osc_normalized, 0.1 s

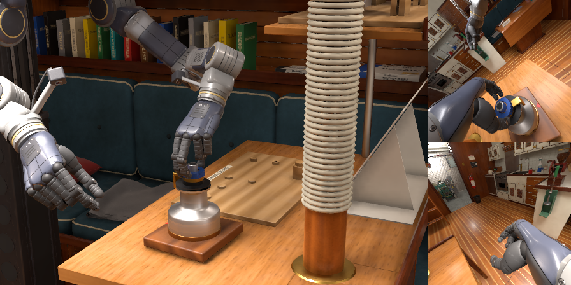R 519 -468 1083, 61 36 -71, 50 -87 -1, 20, tips 15 23 124, 15 71 125, 6 43 74, -10 41 66, -21 39 60. L 515 -140 1028, 0 0 -100, 6 100 0, 47, tips 15 -15 125, 24 -77 125, 6 -77 125, -10 -43 56, -22 -42 50. Base. Camera 1083 -1165 1440, -43 85 -29, 89 45 -1

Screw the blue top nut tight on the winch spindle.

[0.000, 0.000, 0.000, 0.000, 0.000, 0.000, 0.59, 0.000, 0.000, 0.000, 0.000, 0.000, 0.000, 0.000, 0.000, 0.000, 0.000, 0.000, 0.000, 0.000, 0.000, 0.000, 0.003, 0.001, -0.003, 0.000, 0.002, 0.219, 0.01, -0.006, -0.006, 0.000, 0.000, 0.000, 0.000, 0.000, -0.006, 0.000, 0.000, -0.006, 0.013, 0.000, 0.000, 0.006, 0.000, 0.000, 0.000]
